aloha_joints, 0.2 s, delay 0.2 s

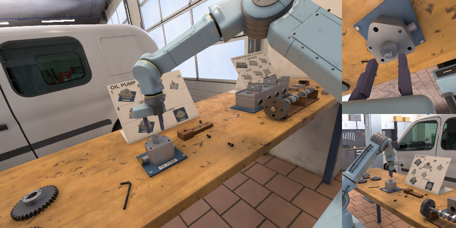R joints 1 42 45 83 -54 79 -136, 576 244 126, 1 0 -100, -31 -95 0, 38. Torso joints 479. Base. Camera 109 434 351, 83 -43 -35, -50 -85 -16
[0.012, 0.741, 0.782, 1.448, -0.943, 1.386, -2.372, 0.52, 0.479, 0.000, 0.000, 0.000]

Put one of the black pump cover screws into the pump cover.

[0.152, 0.736, 0.768, 1.419, -0.930, 1.417, -2.499, 0.36, 0.479, 0.000, 0.000, 0.000]
